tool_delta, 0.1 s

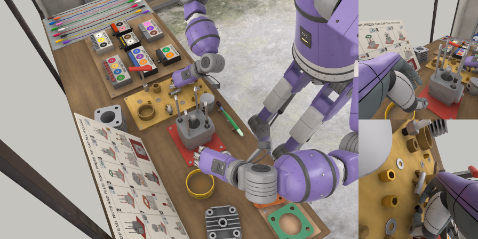R -89 891 841, -15 82 55, -96 0 -27, 13, tips 17 27 106, 18 66 107, 6 43 75, -10 40 67. L 18 738 417, 2 78 62, 97 14 -21, 28, tips 15 -25 125, 21 -69 125, 4 -68 125, -13 -69 122. Base. Camera 891, -9 80 59, 99 11 0

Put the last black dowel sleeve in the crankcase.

R501500501500500500499t500500500i500500500m500500500r500500500 L500500500500500500501t500500500i500501500m500500500 B500500500
